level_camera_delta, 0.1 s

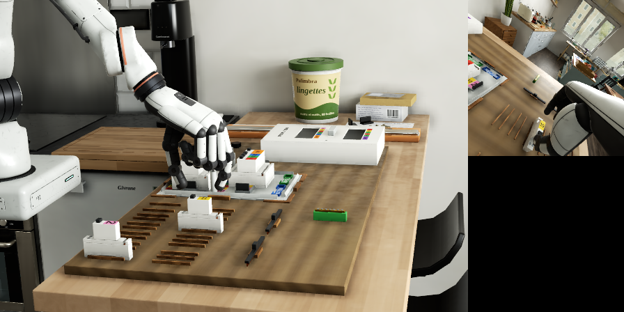R -81 425 1458, 1 100 2, 97 -1 -25, 34, tips 21 28 176, 21 105 178, 9 62 106, -14 57 94, -30 56 84. Base. Camera 544, -1 25 97, 100 4 0

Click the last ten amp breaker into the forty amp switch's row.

R497500492499500501499t500500500i500499500m500500500r500500500l501500500 B500500500
